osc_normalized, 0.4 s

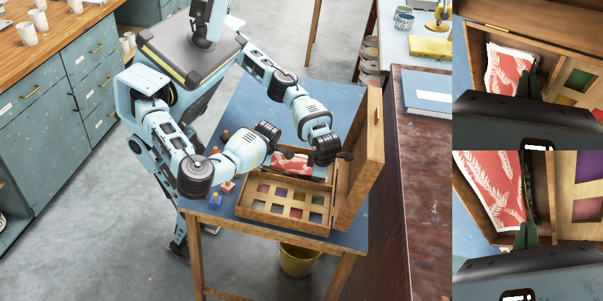R 412 -46 49, -9 30 -95, 25 -92 -31, 2. L 595 -4 48, -9 28 -96, 25 -92 -30, 2. Base. Camera 782 -949 996, -38 63 -67, 86 51 0

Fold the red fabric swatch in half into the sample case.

[0.001, 0.000, 0.005, 0.000, 0.000, 0.000, 0.72, 0.001, 0.001, -0.007, 0.000, 0.000, 0.000, 0.70, 0.000, 0.000, 0.000]
